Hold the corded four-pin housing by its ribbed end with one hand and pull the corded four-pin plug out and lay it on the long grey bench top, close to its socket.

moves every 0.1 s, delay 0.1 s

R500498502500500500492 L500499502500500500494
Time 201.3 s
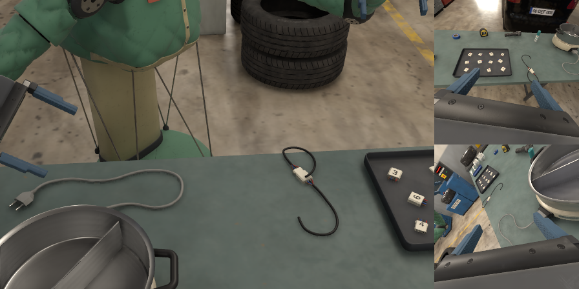C540 R436625401585553497472541413110e322679467 L594607483496552415402512512110e616662622

R501496508499501503500 L497500497502499501500
R504492517499504507480 L493503489505496502485
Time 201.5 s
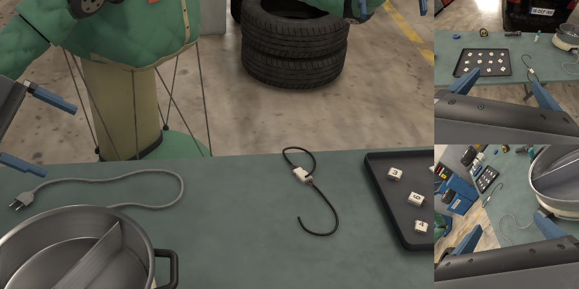C540 R436625401585553497471541413110e322679467 L594607483496552415401512512110e616662622

R514491527498506511500 L488507479509494503500
R528494533497508513491 L484513471512492504491
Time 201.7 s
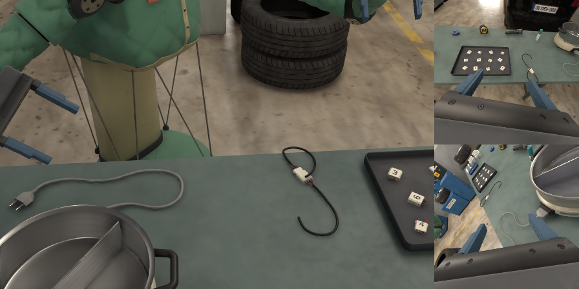C540 R438623405581558494466538414090e321677467 L592608480498556417401510509095e616660619

R539500533496508513500 L483516465513491504500
R545506530497508512492 L484519462513491504492
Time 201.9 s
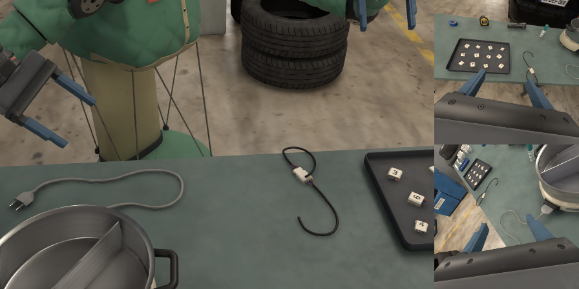C540 R447623413573567486455531416081e319666462 L588612471501565424400505503086e615655606

R548510526497507510500 L484520461513491504500
R548513522497506508492e503438471 L485520463513491504492
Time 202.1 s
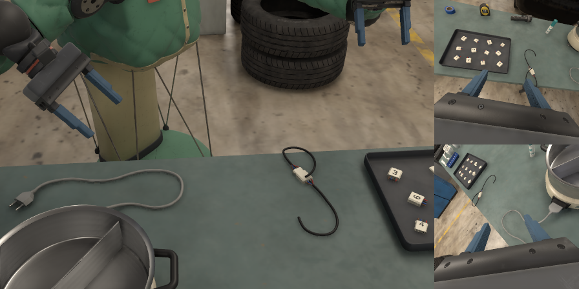C540 R457626419566573481448525418073e320655456 L585617462504573431400502496078e613652596

R549515520497505506500 L485521464512492504500
R549515518497505506500 L485522464511492504500
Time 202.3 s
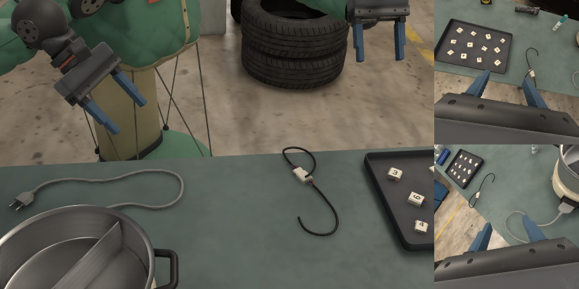C540 R468629422561575476444520420065e321641449 L581622454505579439400499491070e610650586

R546514515497505505493e523426469 L487521468510492504491e481496458
R541513511498505504500 L488519472510493504500e480497461
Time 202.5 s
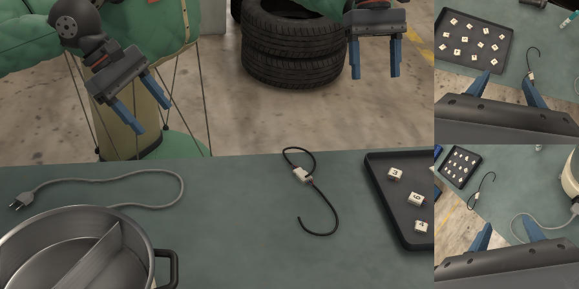C540 R475632425558577474441517421058e323633446 L579626448506582444401498486062e608649582

R537512509498504503493 L489518475509494503491
R535513510498503502500e536418482 L489516477508494502500
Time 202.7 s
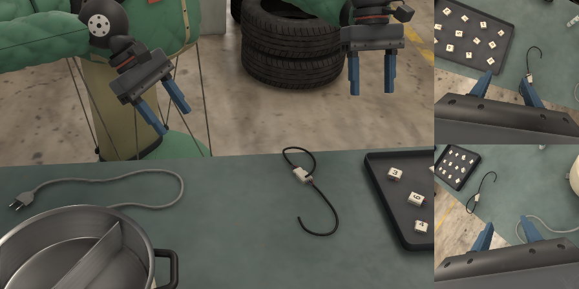C540 R484635426555578470438514423051e328617440 L577630442506587451402496481053e604648574

R537513510498504502500e545422482 L487519477509494503500
R538514509498504502493 L487520477510493503491
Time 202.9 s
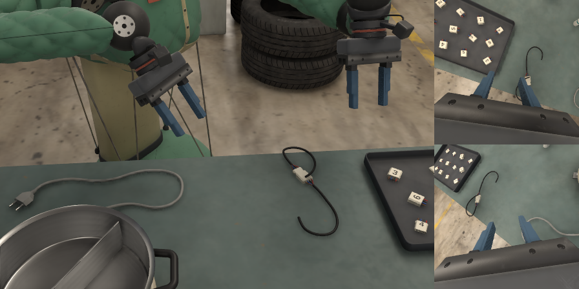C540 R491638428552579468435512425051e335599436 L575634437507590456403496477052e601647568

R541516508498504503500 L485524476510493504500
R543517507498504503500 L485524478510492504500
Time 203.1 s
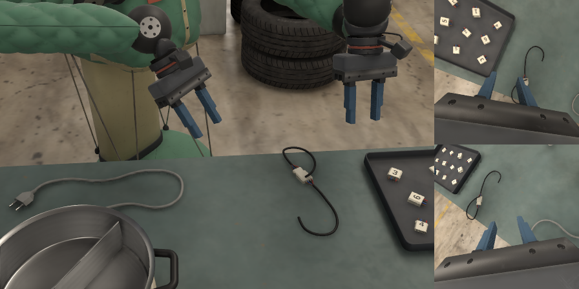C540 R501643430549580464432509427044e352576432 L571641430506594466405495470043e594645559

R547518508497505502500 L482527480512492504500e476490468
R549520508497506502500 L479527482513492504500e478483470
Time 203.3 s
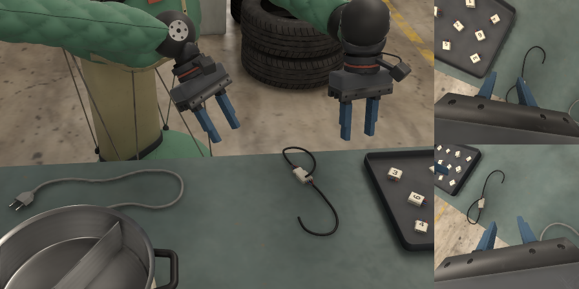C540 R509646431546580462430507429044e360570430 L569645426505596472406495465043e592645555

R551522508497506502500 L477528488513491504500e480483473
R550523507497506501497 L476528494513491504500e483483478
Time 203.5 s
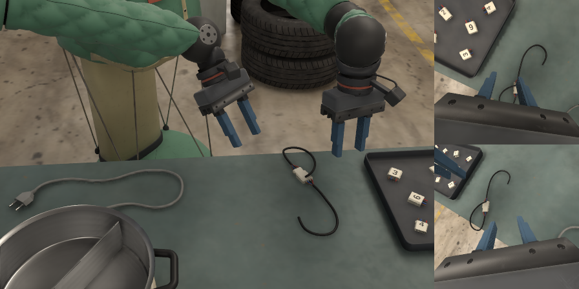C540 R522653433542580457426503433044e387558427 L563653422503599484410496457043e586640547

R548522505497507500497 L476525501513491505500e487481483
R544521503497508500497 L476522507512492505500e491481487
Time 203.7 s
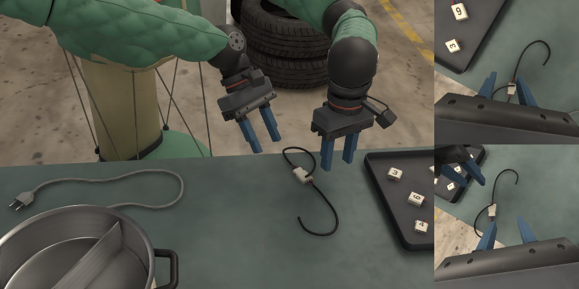C540 R532658434540579454423502436041e403555426 L558659421500600494413498451043e584636544

R537518502497507500500 L479518510510493504500e494483491
R527513501498506500500 L484512511507495502500e496488494
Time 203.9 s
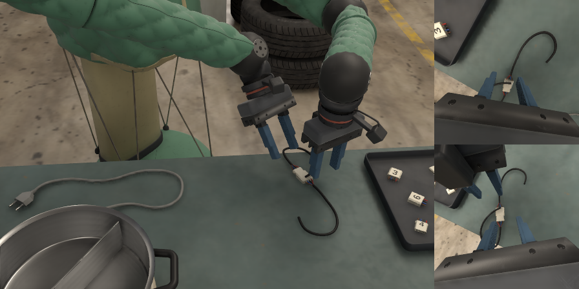C540 R541663434537579450419500441041e417555426 L553664423497600502416499446043e584632543

R515506500499504499500 L490505508504497501500e496493495
R506501501499502499500 L495501505e496499496
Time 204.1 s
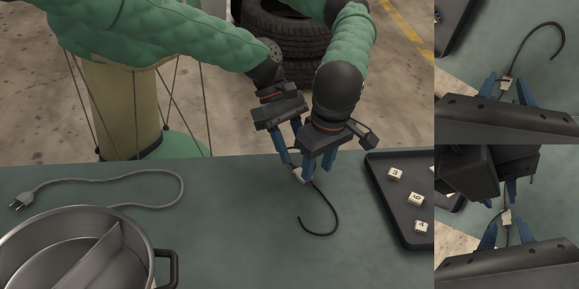C540 R544664434535578449418500443041e421555426 L551666425497600505417500445043e584630543

Le496500496
R500498501 L499498501500500501500
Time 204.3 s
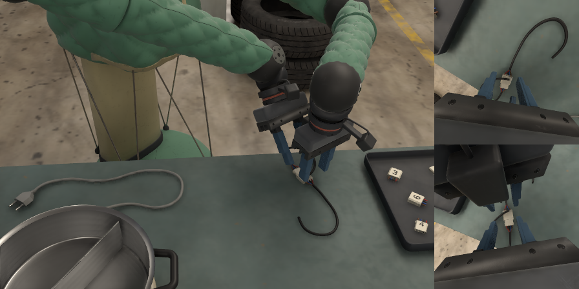C540 R545665434535578448417500444041e423556426 L551666425497600506417501444043e584629543

L500498501
hold
